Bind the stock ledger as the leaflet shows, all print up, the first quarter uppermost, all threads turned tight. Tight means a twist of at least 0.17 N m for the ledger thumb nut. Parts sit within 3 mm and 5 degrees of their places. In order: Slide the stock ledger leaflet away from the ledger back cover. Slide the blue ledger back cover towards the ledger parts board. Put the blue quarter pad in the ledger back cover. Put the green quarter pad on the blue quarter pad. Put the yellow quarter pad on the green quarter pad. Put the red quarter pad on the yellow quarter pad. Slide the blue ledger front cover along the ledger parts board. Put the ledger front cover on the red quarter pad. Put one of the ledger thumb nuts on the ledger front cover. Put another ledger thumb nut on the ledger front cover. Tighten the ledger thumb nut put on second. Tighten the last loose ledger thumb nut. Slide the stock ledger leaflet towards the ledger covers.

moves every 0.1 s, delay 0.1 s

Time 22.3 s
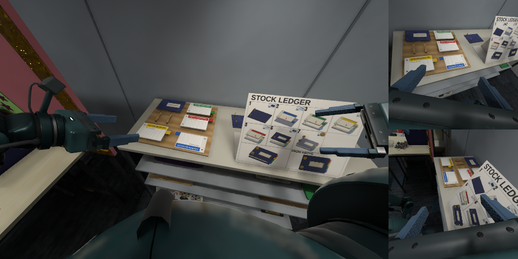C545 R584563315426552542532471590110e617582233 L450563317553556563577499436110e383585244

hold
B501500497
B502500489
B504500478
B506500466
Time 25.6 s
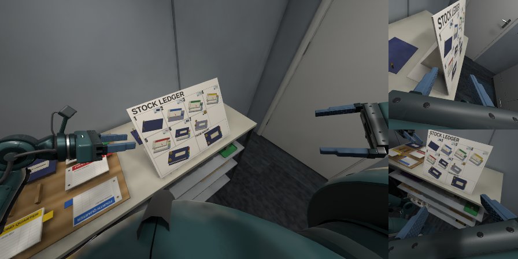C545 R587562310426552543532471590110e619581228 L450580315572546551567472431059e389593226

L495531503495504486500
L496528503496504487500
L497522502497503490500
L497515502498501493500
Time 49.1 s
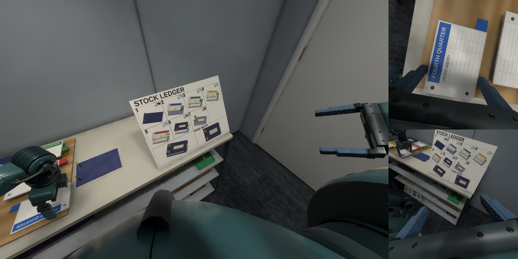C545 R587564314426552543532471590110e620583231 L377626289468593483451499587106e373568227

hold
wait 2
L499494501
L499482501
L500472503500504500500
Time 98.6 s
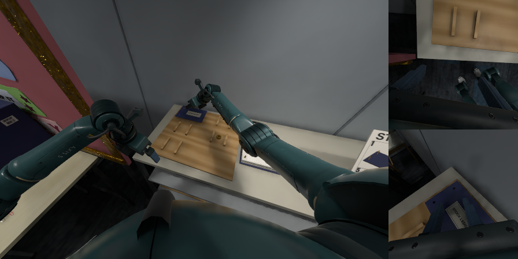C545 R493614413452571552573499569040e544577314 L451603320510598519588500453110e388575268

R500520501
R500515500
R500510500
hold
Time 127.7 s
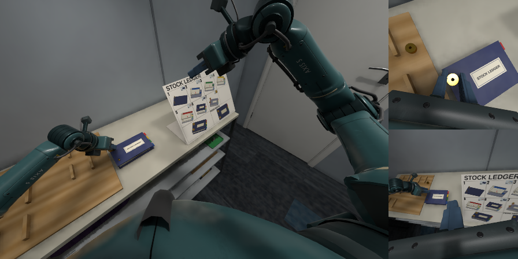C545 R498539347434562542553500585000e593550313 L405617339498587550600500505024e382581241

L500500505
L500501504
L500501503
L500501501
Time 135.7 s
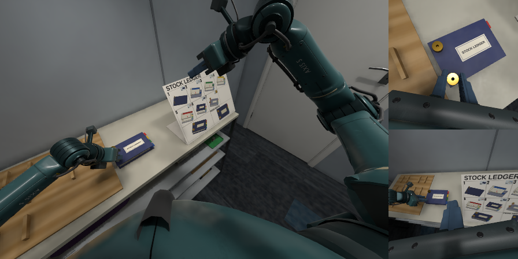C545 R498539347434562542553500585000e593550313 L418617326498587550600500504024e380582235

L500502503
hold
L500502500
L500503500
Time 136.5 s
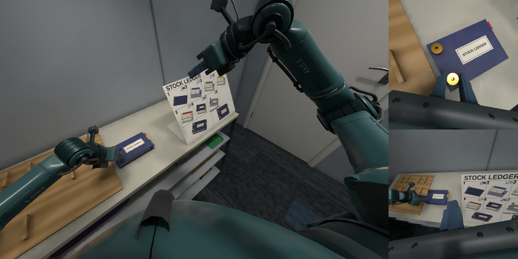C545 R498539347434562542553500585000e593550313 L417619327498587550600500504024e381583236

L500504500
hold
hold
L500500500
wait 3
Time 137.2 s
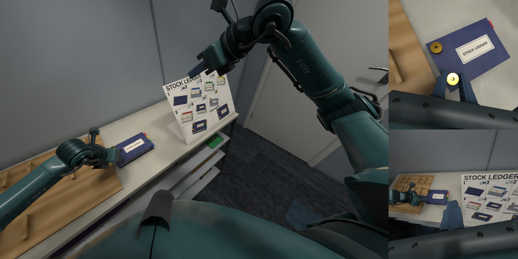C545 R498539347434562542553500585000e593550313 L417620327498587550600500504024e381583236

hold
hold
L500500500500500500520
hold
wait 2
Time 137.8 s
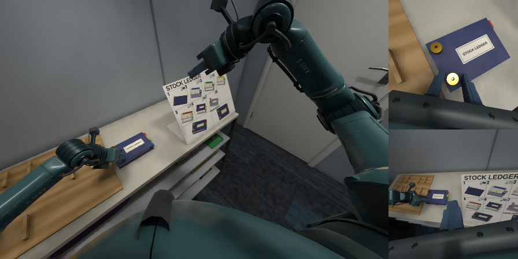C545 R498539347434562542553500585000e593550313 L417620327498586550600500504039e381583236

hold
hold
L500497500
L500490500
L500486500
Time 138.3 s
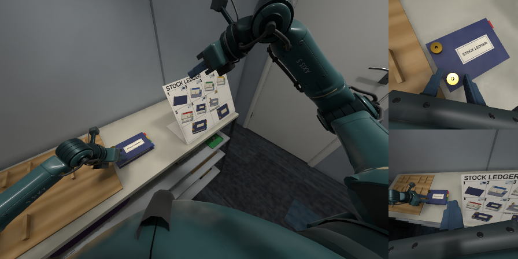C545 R498539347434562542553500585000e593550313 L417619327498587550600500504044e381583236

L500486500
L500490500
hold
hold
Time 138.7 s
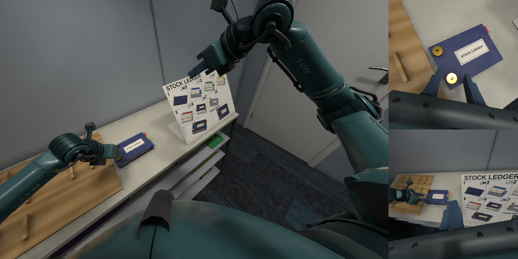C545 R498539347434562542553500585000e593550313 L417614327498587550600500504044e381581237

hold
Le497494502
Le491484504
Le487476505
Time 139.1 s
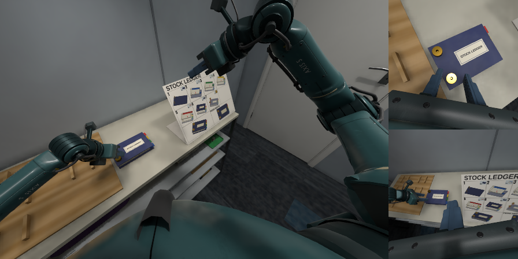C545 R498539347434562542553500585000e593550313 L417614327498587550600500504044e380581237

L500500500e487474505
Le489474506
Le491475506
Le492476506
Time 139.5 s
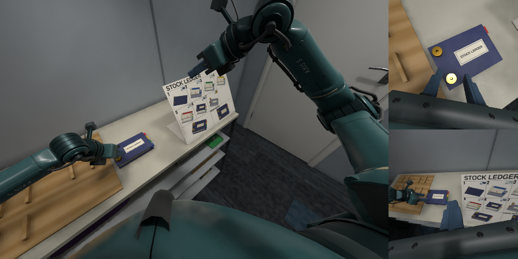C545 R498539347434562542553500585000e593550313 L417614327497587550600500505044e375570239

L500499500e493477506
Le494478506
L500499500500501500500e495478506
Le496478506
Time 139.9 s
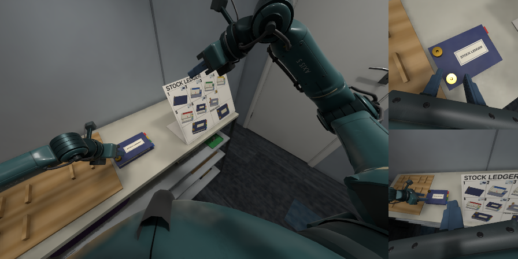C545 R498539347434562542553500585000e593550313 L417614327498587550600500505044e372561242

Le497479506
Le498479507
hold
hold
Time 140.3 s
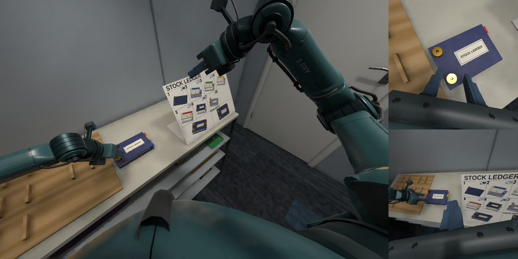C545 R498539347434562542553500585000e593550313 L417614327498587550600500504044e371552244

hold
hold
R492510501500499499540 L499500500498492500500e502498507
R483521502499498499540 L498500500496482499500
R474532503499497498540 L497500500495474498500
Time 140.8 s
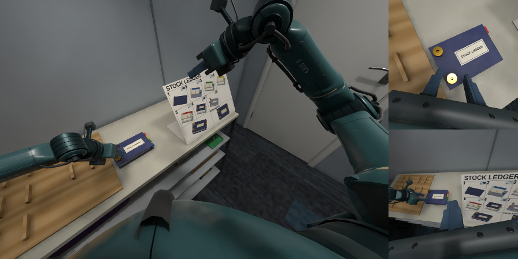C545 R497540347434562542553499585000e592550313 L417614327496587549600500508044e371551246

R469537503499497498535 L497501499493469497500
R466541503498496497500 L497500498493465496500
R466542503498496497500 L498500498493465496500e512502523
R467541503499497498500 L498500498494465495500
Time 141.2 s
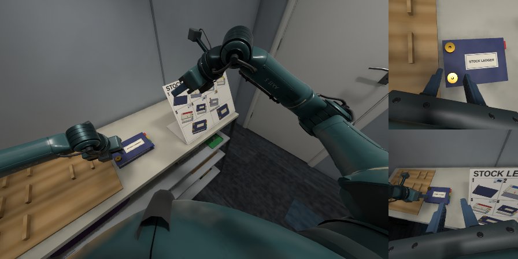C545 R485555348434565537549500587036e584557315 L416614327482592536587498549044e375553254

R466542503499497498500 L499500498495465494500
R466542503499496497500 L500501497496465493500
R467541503499496497500 L500500498496465493500
R467541503499496497500 L501500499497465493500
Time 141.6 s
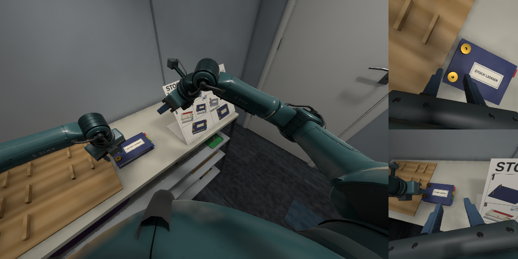C545 R470573350435569532544500590044e573564317 L416614326476596517552497585044e379554261

R467541504498497498500 L501500499497465493500e505502507
R466541503498497498500 L501501498498465492500
R466541503499496497500 L502500499499465492500
R466540503499496497500 L502501500501465492500
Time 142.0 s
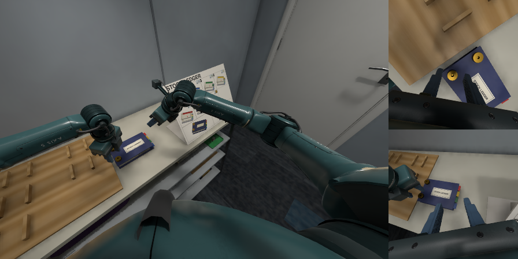C545 R457591351436572527539500592044e561570317 L416614325482598502504498600044e381556264

R467541504499497497500 L502501501502465492500
R468540504499497498500 L502501501502466493500
R469537503500497498500 L502501501503468493500
R476530503500497498500 L501500501503475495500
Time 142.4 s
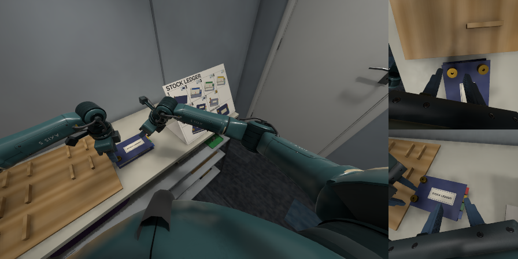C545 R443608352438575522534500594044e546574314 L417614325494600498455499589044e382558263

R483520502 L501500500502483496500
R491511501 L501500500501490498500
R497503500500500500500
R501500501
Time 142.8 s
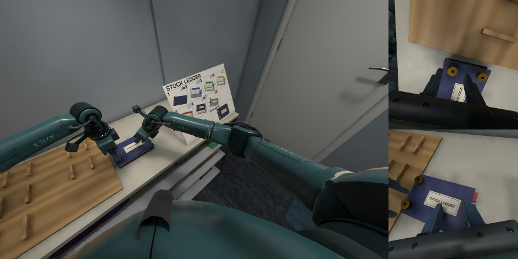C545 R435617353439576520531500595044e537575312 L418615326500600500432500573044e381560261

hold
R500501501 L500501500
R501507501 L500507500
R503512501 L501514499
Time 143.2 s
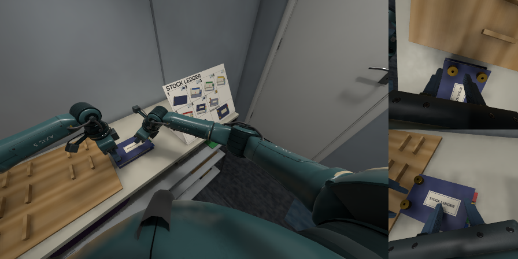C545 R435617353439577521531500595044e536575312 L417615326500600500432500573044e380560261

R503512501 L501516499
R501507502 L500512500
R500505501 L500507500
R500505500
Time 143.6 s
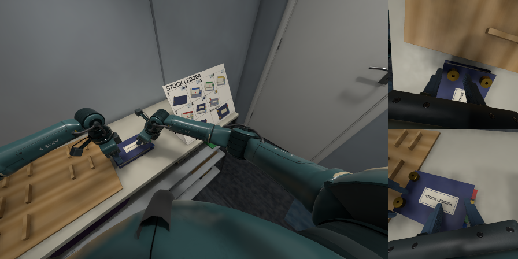C545 R436622354439577520531500595044e537576311 L418620325500600500432500573044e381562261

hold
hold
hold
R500503499 L500500500500525500473e498494500
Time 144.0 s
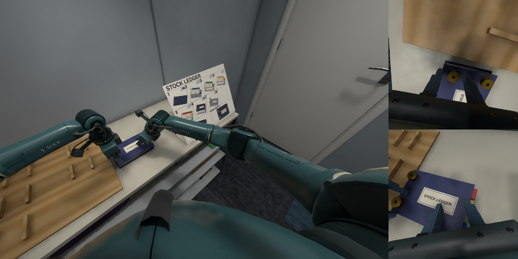C545 R436623354439576521531500595044e536577311 L418621325500600500432500573044e381562261

L500500500499550500500
L499500501499562500500
L499500501499562499500
L499500500500563499500
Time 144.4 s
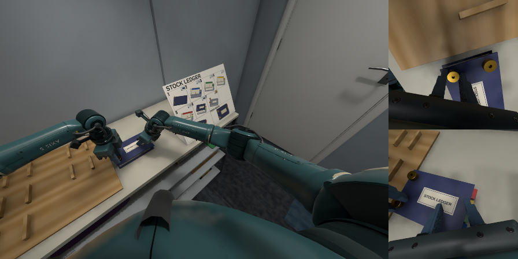C545 R436623354439576521532500595044e537577311 L418621325500600500492500600024e381560261

L499500500500563500500
R500503500 L499500500500563500500
L500500501499561500500
L500500501499562500500
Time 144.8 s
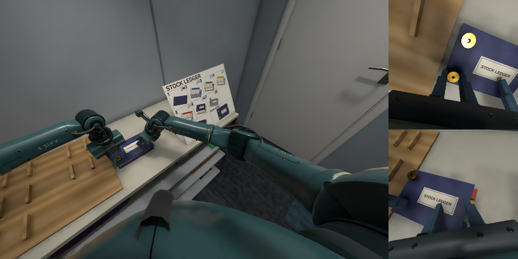C545 R435623354439576521531500595044e536577311 L418621325500600500573500568024e380558261

L500500501500563500500
L500500501500563500500
L500500501500562500500
L500500501500562500500e499492502
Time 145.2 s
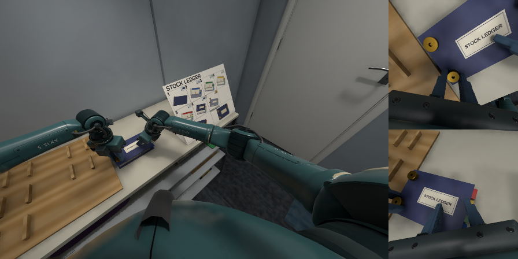C545 R436623354439576521531500595044e536577311 L418621325500600500599500486024e380557262

L500500501500563500500
L500500501499563500500
L500500501499562500500
L500500501499562500500
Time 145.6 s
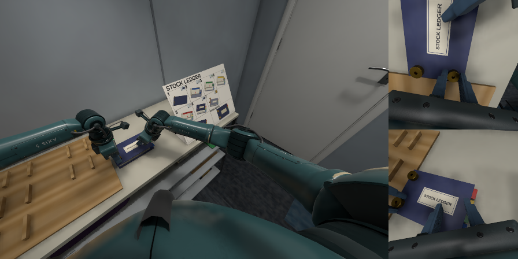C545 R435622354439576521531500595044e536577311 L418621326499600500550500413024e380554262

L500500500499562499500
L500500500499562499500
L500500500499562500500
L500500500499562500500
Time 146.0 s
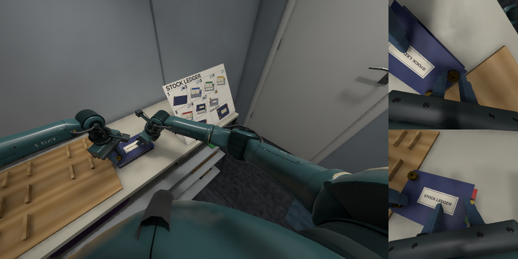C545 R435622354439576520531500595044e536577311 L418621325500600500464500407024e380553262

L500500500499562500500
L500500500499562500500
L500500500499562500500
L500500500499563500500
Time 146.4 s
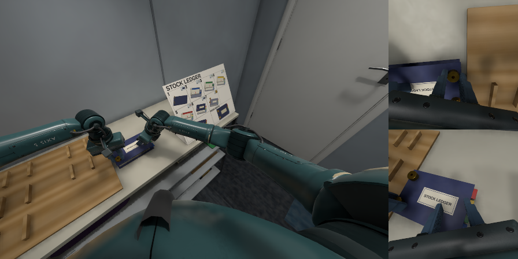C545 R435622354439576520531500595044e536577311 L418621326501600500402501481024e380552263

L500500500499558500500e501494503
L500500500500538500500
L499500500500515500500
hold
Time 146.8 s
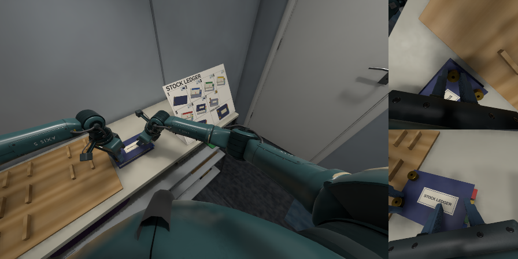C545 R435623354439576520531500595044e536577311 L418621326501600500406500535024e380551263

hold
L500500500500475500510
L500500500500450500508
L500500500500438500500
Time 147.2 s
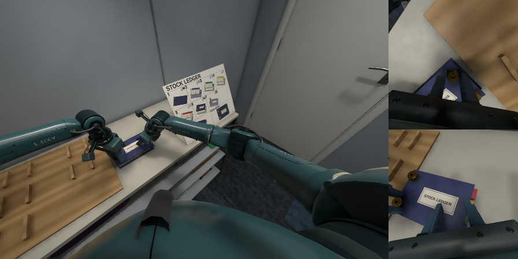C545 R435623354439576521531500595044e536577311 L418621326501600500401501514033e380551263

L500500500500438501500
L500500501501438501500
L500501500501438500500
L500501500501438500500e500501500
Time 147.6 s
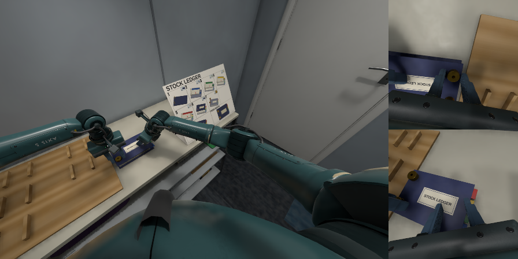C545 R435623354439576521531500595044e536577311 L418621326500600500427500432032e380553263

L500500500501437500500
L500500501501438500500
L500500500500438500500
L500500500500437500500
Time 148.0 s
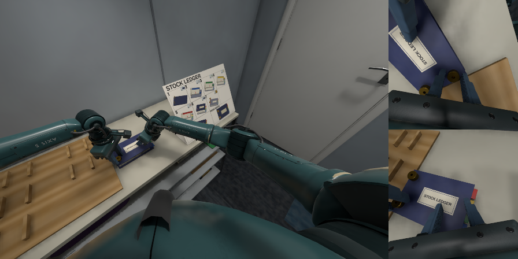C545 R435623354439576521531500595044e536577311 L418621326500600500508500400032e380554262

L500500500501438500500
L499501500501438500500e500500500
L500500500501437500500
L500500500501438500500
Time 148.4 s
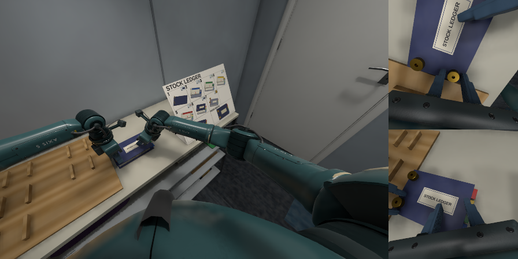C545 R435623354439576521531500595044e536577311 L417621326500600500583500445032e380555262

L500501500500438500500
L500501500500438500500
L500500500500438500500
L500500500501438500500
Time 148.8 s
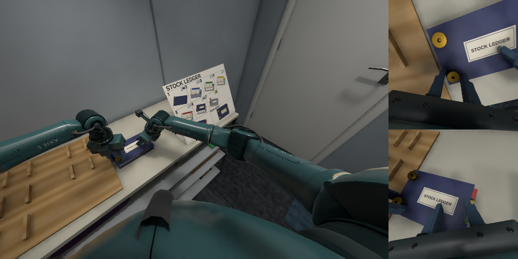C545 R435623354439576520531500595044e536577311 L418621325500600500595500531032e380557262

L500500501501438500500
L500501500500437500500
L500500500500437500500e501503500
L500501500500438501500
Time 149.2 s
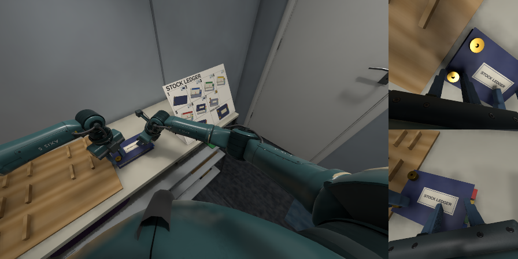C545 R435623354439576520531500595044e536577311 L418621325500600500536500593032e380559261

L500500501500438501500
L500500500500437500500
L500500500501442500500
L500501500501463500500
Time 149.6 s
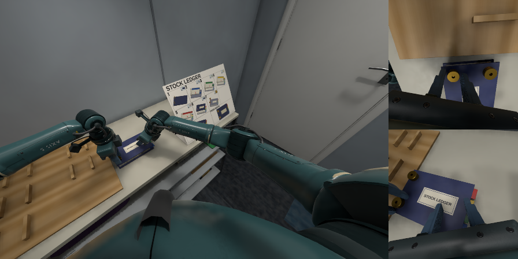C545 R435623354439576520531500595044e536577311 L418621325500600500450500586032e381561261

L500501500500485500500e499498500
L500500500
hold
L500500500500505500485
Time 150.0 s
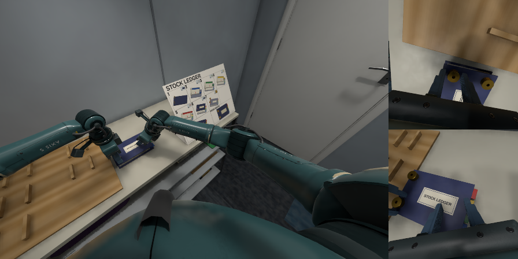C545 R435622354439576520531500595044e536577311 L418621325500600500431500573032e381561261

L500500500500526500500
L499500501500548500500
L500500500499559500500
L500500500499562500500
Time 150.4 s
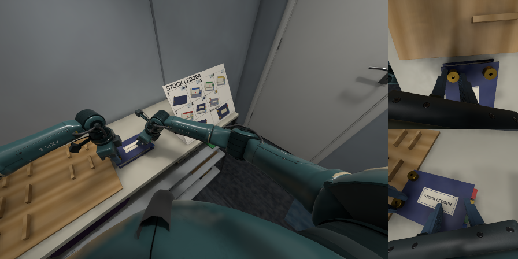C545 R435622354439576521531500595044e536577311 L418621325500600500470500595024e381560261

L500500500499563500492
L500500500499563500500
L500500500499563500500
L500500501499562500500
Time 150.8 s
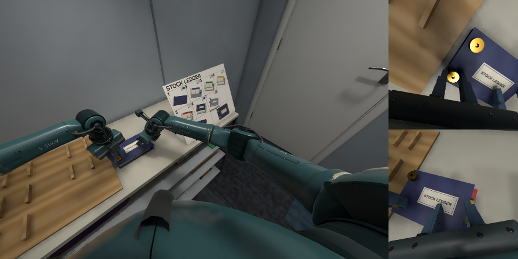C545 R435622354439576520531500595044e536577311 L418621325500600500556500583024e380559261

L500500501499563500500
L499500501499563500500
L499500501499562500500e499493501
L499500501500562500500
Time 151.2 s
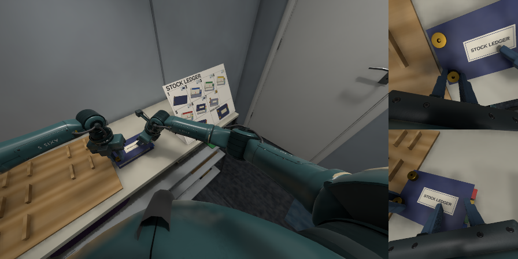C545 R435622354439576521531500595044e536577311 L418621325500600500600500508024e380557262

L500500501500562500500
L500500500499563500500
L500500500499562500500
L500500500499562500500
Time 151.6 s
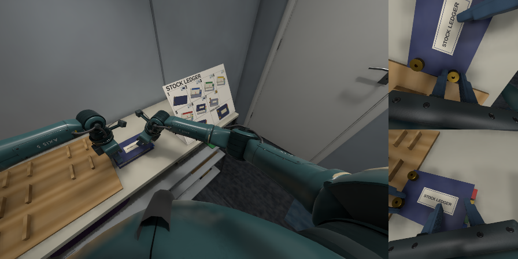C545 R435623354439576521531500595044e536577311 L418621326499600500568500427024e380555262

L500500500499562499500
L500500500499562499500
L500500500499563500500
L500500500499563500500
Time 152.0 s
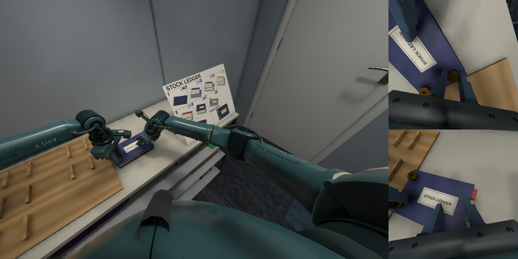C545 R435623354439576521531500595044e536577311 L418621326500600500485500401024e380554262

L500500500499562500500e500494502
L500500500499562500500
L500500500499562500500
L500500500499562500500
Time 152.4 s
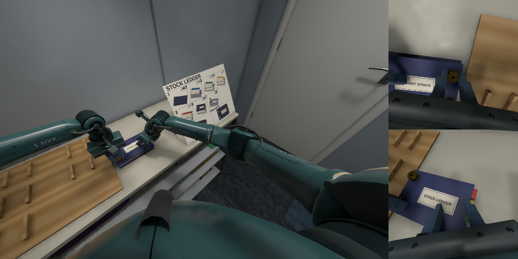C545 R435623354439576521531500595044e536577311 L418621326500600500414501450024e380552263

L500500500499562500500
L500500500499559500500
L500500500500538500500
L500500500500514500500
